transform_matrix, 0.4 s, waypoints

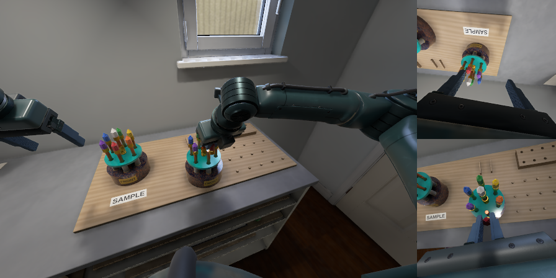R 459 -69 218, 50 14 -85, 28 -96 0, 15. L 428 306 285, 45 2 -89, -3 100 0, 90. Base. Head -8 36. Camera 116 -12 493, 80 -11 -59, -14 -99 0
right matrix: 0.817 0.283 0.502 0.459 0.243 -0.959 0.144 -0.069 0.522 0.004 -0.853 0.218; gripper: 0.015
left matrix: -0.895 -0.029 0.446 0.428 -0.024 1.000 0.017 0.306 -0.446 0.004 -0.895 0.285; gripper: 0.090
base: 0.000 0.000 0.000
head: -0.138 0.634

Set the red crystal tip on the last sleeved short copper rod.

right matrix: 0.818 0.281 0.502 0.465 0.241 -0.960 0.144 -0.067 0.522 0.003 -0.853 0.217; gripper: 0.009
left matrix: -0.895 -0.029 0.446 0.428 -0.024 1.000 0.017 0.306 -0.446 0.005 -0.895 0.285
head: -0.140 0.634
